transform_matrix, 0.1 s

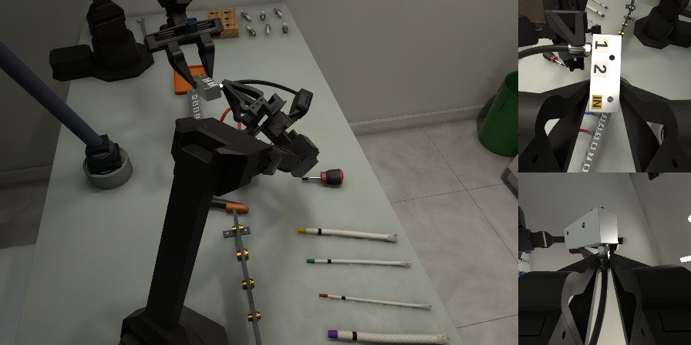R 280 -78 241, -50 72 49, 13 -49 86, 10. L 235 -38 234, 12 -70 -71, -98 -18 2, 30. Camera 151 -651 672, 20 62 -76, 95 -32 0
right matrix: -0.857 0.134 -0.498 0.280 -0.494 -0.492 0.717 -0.078 -0.149 0.860 0.488 0.241; gripper: 0.010
left matrix: 0.144 -0.983 0.116 0.235 -0.694 -0.184 -0.696 -0.038 0.705 0.020 -0.709 0.234; gripper: 0.030

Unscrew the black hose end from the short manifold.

right matrix: -0.854 0.144 -0.500 0.276 -0.500 -0.493 0.712 -0.075 -0.144 0.858 0.493 0.242; gripper: 0.034
left matrix: 0.135 -0.984 0.116 0.235 -0.696 -0.178 -0.696 -0.038 0.705 0.014 -0.709 0.234; gripper: 0.026
